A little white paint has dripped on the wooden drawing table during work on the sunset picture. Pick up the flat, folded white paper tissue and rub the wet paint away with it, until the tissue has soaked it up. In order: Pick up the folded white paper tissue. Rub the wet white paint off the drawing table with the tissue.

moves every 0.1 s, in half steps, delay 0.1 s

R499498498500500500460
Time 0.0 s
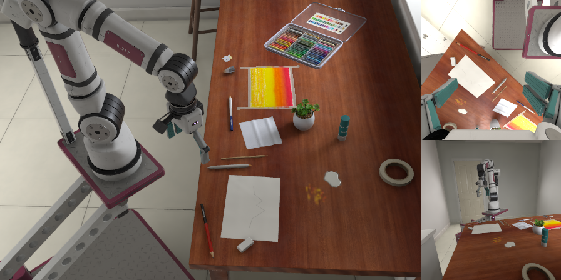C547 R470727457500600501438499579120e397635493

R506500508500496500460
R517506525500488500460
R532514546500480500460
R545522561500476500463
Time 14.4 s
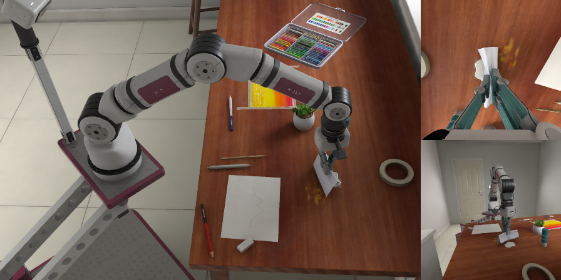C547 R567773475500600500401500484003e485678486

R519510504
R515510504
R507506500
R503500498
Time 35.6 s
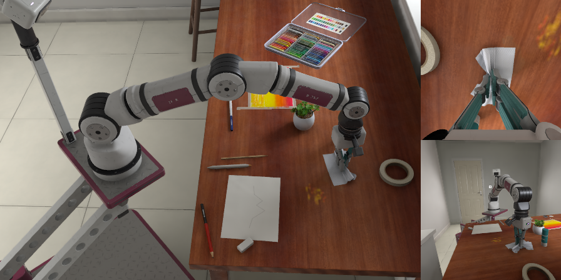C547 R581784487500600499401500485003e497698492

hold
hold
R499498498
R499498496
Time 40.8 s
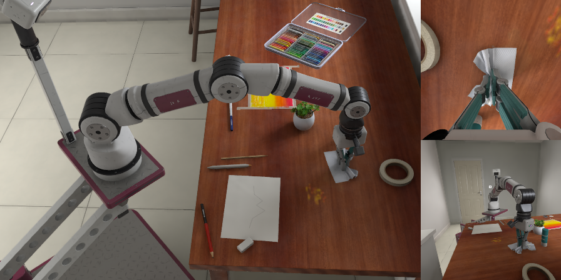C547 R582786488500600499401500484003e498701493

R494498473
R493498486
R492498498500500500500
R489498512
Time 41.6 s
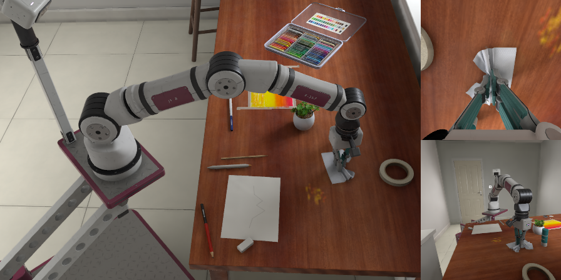C547 R579786489500600500401500485003e496697492

R493498507
hold
hold
hold
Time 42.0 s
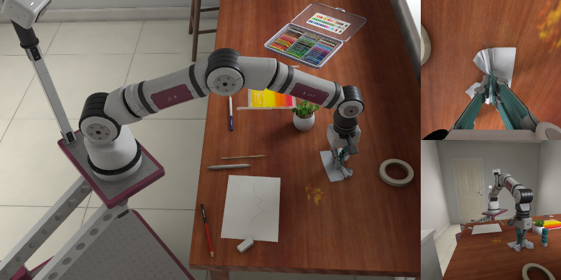C547 R578786490500600499401500484003e495695493

R498478501
R496460501
R492440498
R483434500
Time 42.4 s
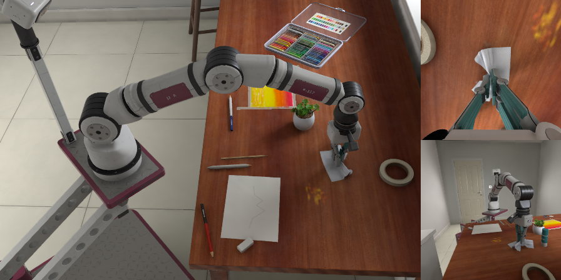C547 R578781490500600500401500484003e495693493

R466438499
R451452500
R438470499
R431482499
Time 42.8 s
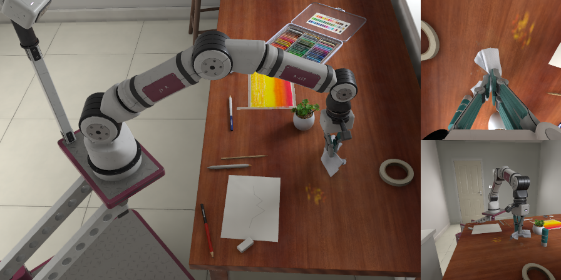C547 R570770490500600500401500484003e488681493

R427492499
R430498500
R434510499
R444524500
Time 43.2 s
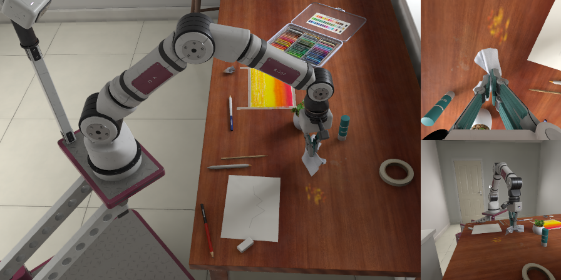C547 R555769490500600500401500485003e478668494

R464544501
R487554502
R502552503
R507538503
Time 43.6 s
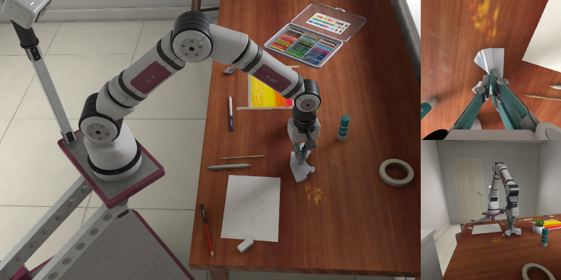C547 R549780491500600500401500485003e477667493

R506520501
hold
hold
hold
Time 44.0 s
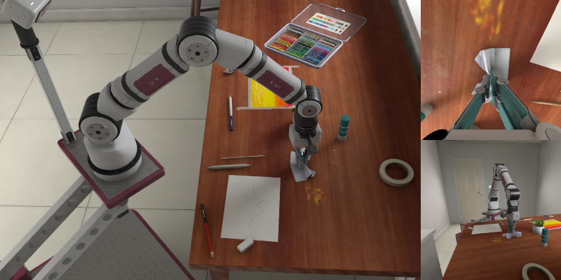C547 R550784491500600500401500485003e480670494

hold
hold
hold
hold
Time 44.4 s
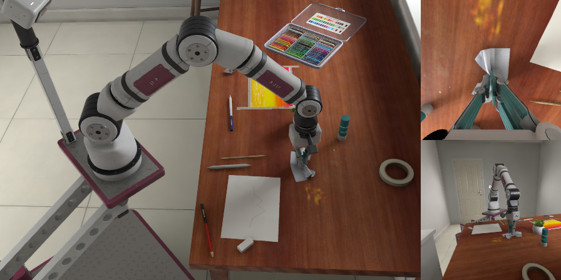C547 R550784491500600500401500485003e480670494

hold
R497496499500500500523
hold
hold
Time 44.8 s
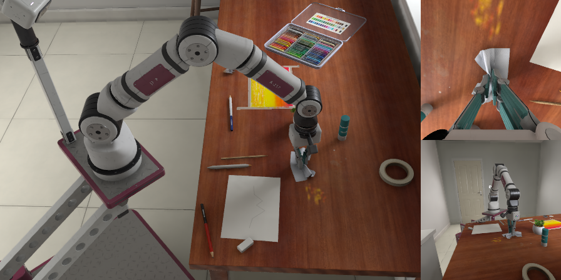C547 R550784491500600500401500485011e480670494

hold
R500496500500500500523
hold
hold
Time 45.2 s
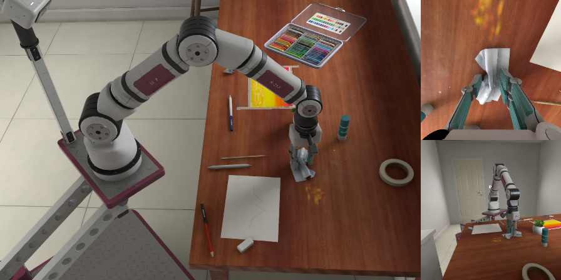C547 R551784491500600500401500485046e480670494

hold
R497488499500500500521
R497470499
R497448499499500498535
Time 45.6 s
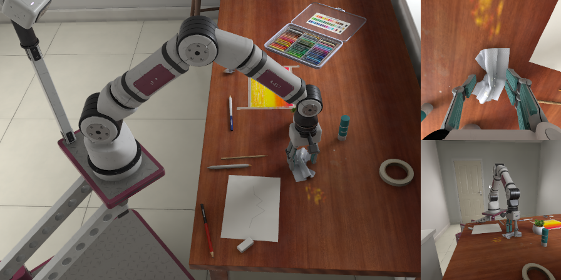C547 R550783491499600500401499485068e480670494

R497424499
R500408500500500500539
R500400500
R497412499
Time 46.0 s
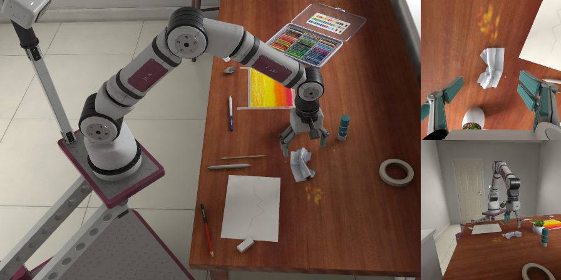C547 R551767491500600499401500485115e474664494

R497430499
R497454499
R497478499
hold
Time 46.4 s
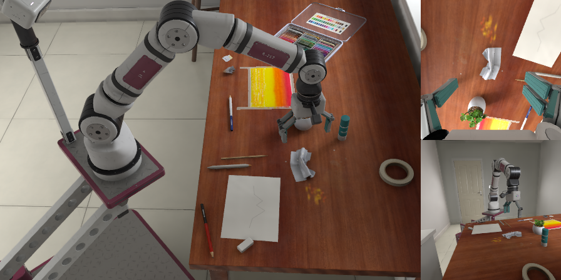C547 R550754491500600499401500485120e470659494

hold
hold
hold
hold
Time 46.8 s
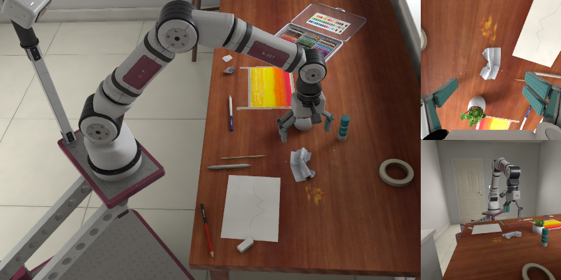C547 R550754491500600499401500485120e469659494

hold
hold
hold
hold
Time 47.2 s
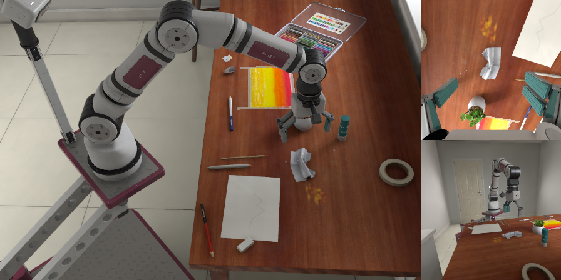C547 R550754491500600499401500485120e469659494

hold
hold
hold
hold
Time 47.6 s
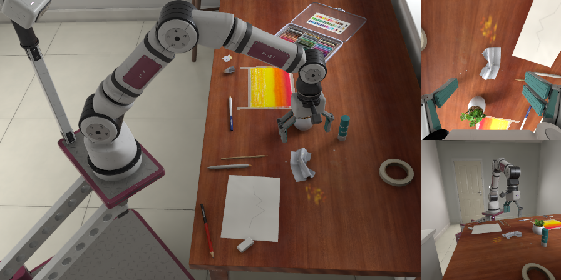C547 R550754491500600499401500485120e469659494

hold
hold
hold
hold
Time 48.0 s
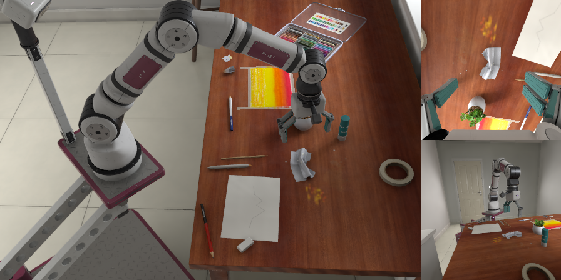C547 R550754491500600499401500485120e469659494

hold
hold
hold
hold
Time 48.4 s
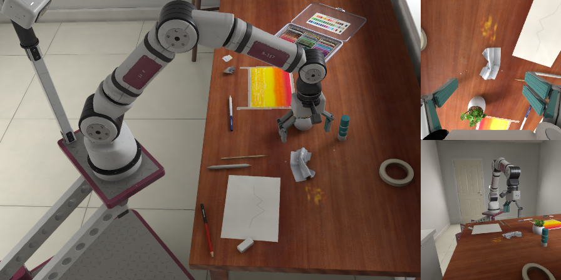C547 R550754491500600499401500485120e469659494

hold
hold
hold
hold
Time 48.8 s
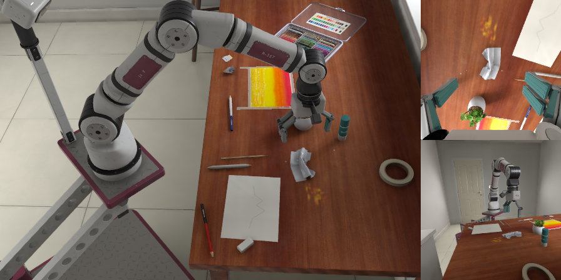C547 R550754491500600499401500485120e469659494

done
